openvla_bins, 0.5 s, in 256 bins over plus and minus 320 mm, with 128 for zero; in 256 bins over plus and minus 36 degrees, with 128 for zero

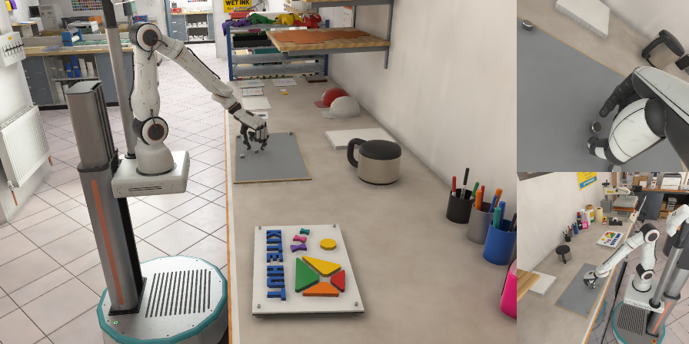R -13 -121 1935, 4 90 43, 98 4 -18, 25, tips 21 35 176, 21 99 178, 9 62 105, -14 57 94, -30 56 85. Base. Camera 764, -4 -90 -43

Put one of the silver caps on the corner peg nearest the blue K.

128 131 130 128 128 128 25 128 130 128 128 125 128 128 128 128 128 128 128 128 128 128 128 128 128
